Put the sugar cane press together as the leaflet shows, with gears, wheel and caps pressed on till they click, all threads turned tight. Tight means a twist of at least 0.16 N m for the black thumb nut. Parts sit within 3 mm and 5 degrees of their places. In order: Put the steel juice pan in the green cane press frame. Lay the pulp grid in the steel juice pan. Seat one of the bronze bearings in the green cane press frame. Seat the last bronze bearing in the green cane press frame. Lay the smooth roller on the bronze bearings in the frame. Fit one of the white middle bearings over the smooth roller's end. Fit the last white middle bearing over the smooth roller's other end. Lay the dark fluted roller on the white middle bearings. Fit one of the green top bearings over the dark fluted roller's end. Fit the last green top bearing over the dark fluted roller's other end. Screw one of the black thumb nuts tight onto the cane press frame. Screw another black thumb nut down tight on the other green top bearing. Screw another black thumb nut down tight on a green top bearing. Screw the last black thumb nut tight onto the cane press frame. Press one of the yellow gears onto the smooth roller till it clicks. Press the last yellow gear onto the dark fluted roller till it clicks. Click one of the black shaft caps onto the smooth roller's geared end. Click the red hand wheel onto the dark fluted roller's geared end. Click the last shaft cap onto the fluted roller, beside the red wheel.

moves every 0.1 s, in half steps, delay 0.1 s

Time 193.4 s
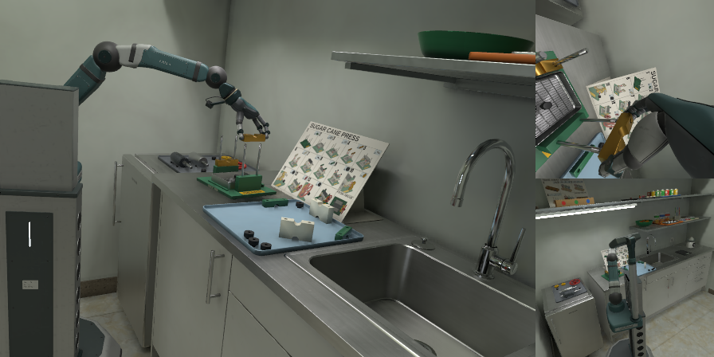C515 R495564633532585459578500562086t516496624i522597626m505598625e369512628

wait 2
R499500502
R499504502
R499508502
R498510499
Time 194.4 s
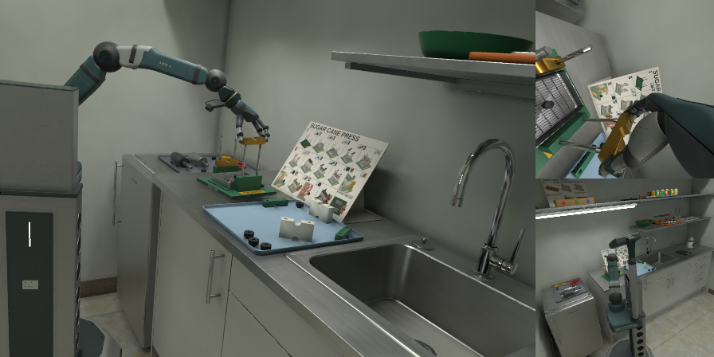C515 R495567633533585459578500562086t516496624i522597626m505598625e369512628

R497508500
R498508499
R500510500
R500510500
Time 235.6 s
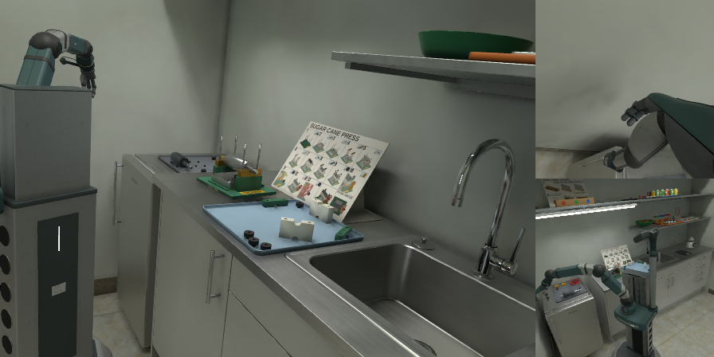C515 R301561766500600500496500600063t515508625i521585626m504585626e308511648

B507500462
B508500457
B509500452
B509500449
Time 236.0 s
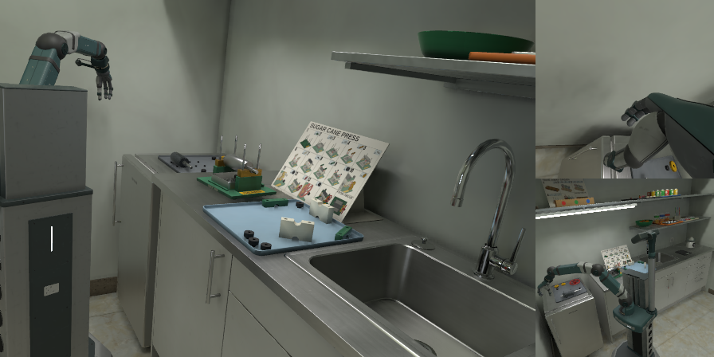C515 R319561769501600500508500600063t515508625i521585626m504585626e312511651

B509500445
B510499441
R503500499 B511499438
B512499434
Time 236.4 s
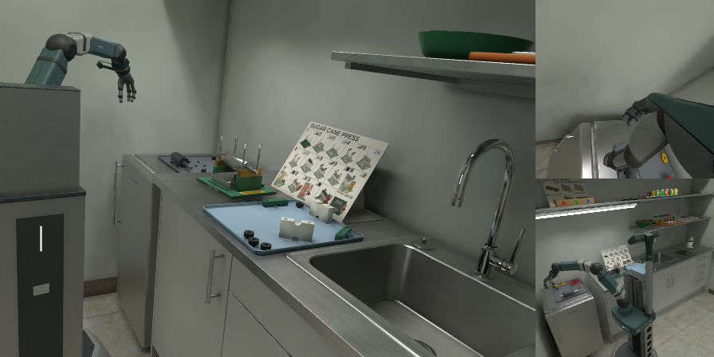C515 R345561769501600500524500597063t515508625i521585626m504585626e318511654

B512499431
B513499428
B513499425
B514499422
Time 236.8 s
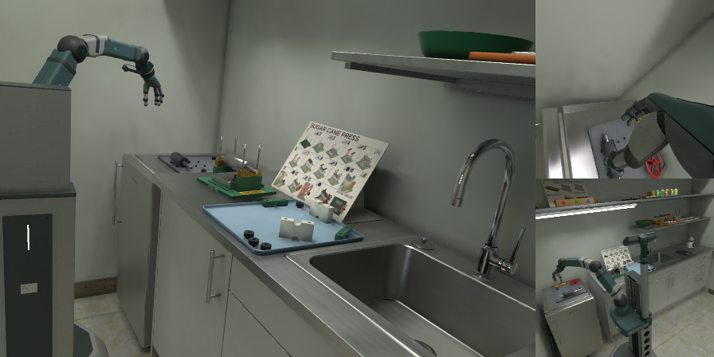C515 R377561764501600500543500590063t515508625i521585626m504585626e327511657

B514499420
B515499418
B515499416
B515499414
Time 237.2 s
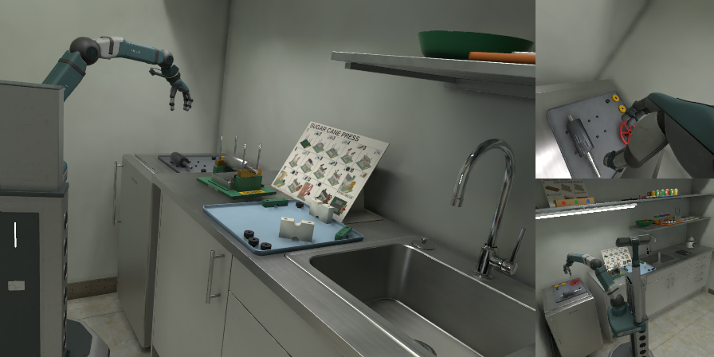C515 R411561751501600500563500577063t515508625i521585626m504585626e338511658

B515499412
B515499412
B516499410
B516498409
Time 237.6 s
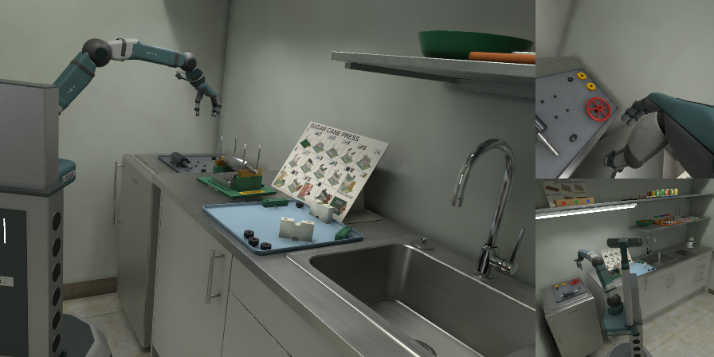C515 R444561727500600500581500559063t515508625i521585626m504585626e349511656

R502500498 B516498409
B515498411
B516498411
B516498411
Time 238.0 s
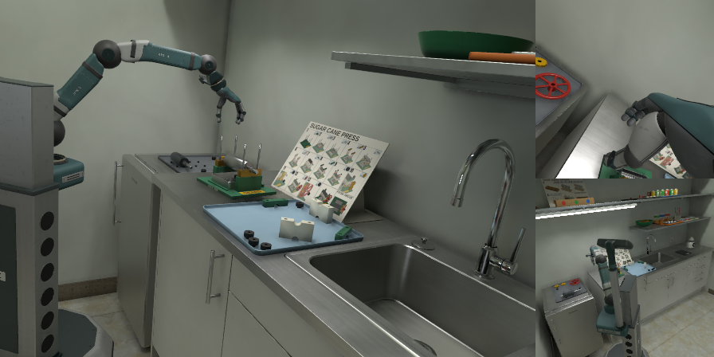C515 R470561694500600499594500535063t515508625i521585626m504585626e360511651

B516498411
B515498413
B515498415
B515498417
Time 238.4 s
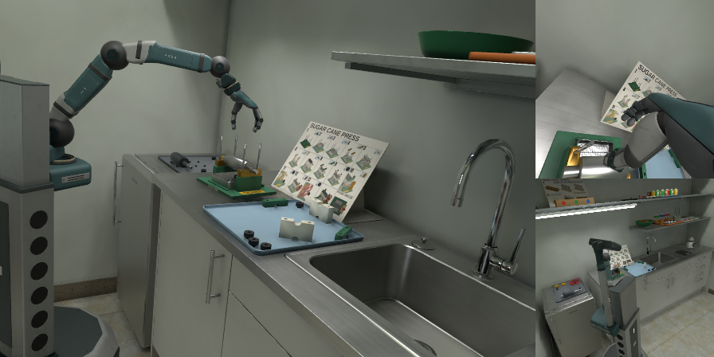C515 R487561657500600499600500510063t515508625i521585626m504585626e369511644

B515498419
R500500500 B514498420
B513498422
B513498425
